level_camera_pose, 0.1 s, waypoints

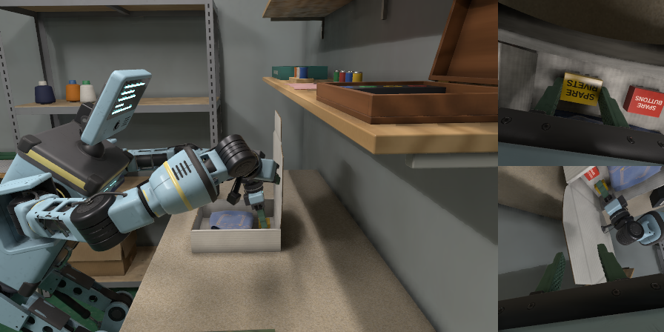R 42 293 919, 35 50 79, -91 -1 41, 51. L 45 540 1195, 25 97 0, 0 0 -100, 54. Base. Camera 561, 0 27 96, 100 1 0
R511573480535550579409499541051 L511635549525597500500500400054 B500500500

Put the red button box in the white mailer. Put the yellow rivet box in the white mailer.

R510573480535550579409499541051 L511635549525597499499500400069 B501500500
